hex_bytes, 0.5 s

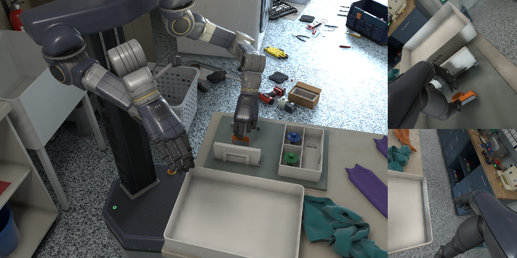R -85 634 606, 0 100 0, 63 0 -78, 96, tips 15 -12 123, 21 106 124, 4 106 125, -13 107 122, -28 104 102. L 109 897 938, 0 100 0, 28 0 96, 19, tips 15 -30 124, 24 -64 125, 7 -63 125, -10 -40 66, -22 -39 59. Base. Camera 970, -4 68 73, 100 6 0

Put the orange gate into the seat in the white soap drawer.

8008008008008008000008008008008008008008008008008008008008008008007FD80287E7FF80F7E3FFF8037CE800800869801800871802800800800800800800800800800
